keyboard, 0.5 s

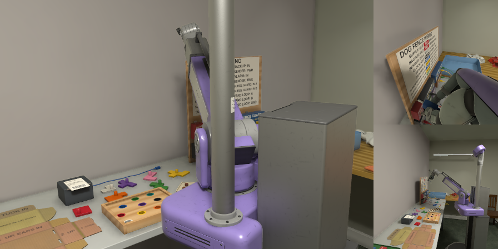R 25 103 1566, -38 79 49, 81 3 58, 0, tips 18 38 122, 16 62 122, 7 33 72, -8 29 65, -17 31 58. Base. Camera 626, -1 22 97, 100 3 0

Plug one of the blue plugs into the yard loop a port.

> a2 s1 little 0 0 1 B -5 -10 0.0
